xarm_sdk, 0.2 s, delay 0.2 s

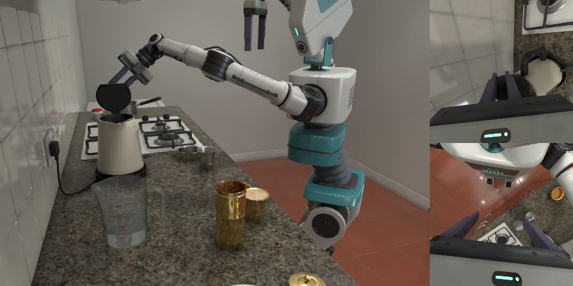R 300 55 431, 0 0 -100, 0 100 0, 128. L 690 457 275, 45 61 -65, -39 -52 -76, 23. Camera -182 1325 492, 43 -84 -32, -89 -46 0
right.set_servo_cartesian([300.4, 54.7, 430.6, 180.0, 0.0, 180.0])
right.set_gripper_position(850)
left.set_servo_cartesian([689.5, 457.2, 274.6, -130.7, 0.2, -36.4])
left.set_gripper_position(153)

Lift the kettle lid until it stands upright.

right.set_servo_cartesian([299.9, 55.0, 430.7, 180.0, 0.0, 180.0])
left.set_servo_cartesian([688.8, 457.9, 274.6, -130.7, 0.7, -36.5])
left.set_gripper_position(305)
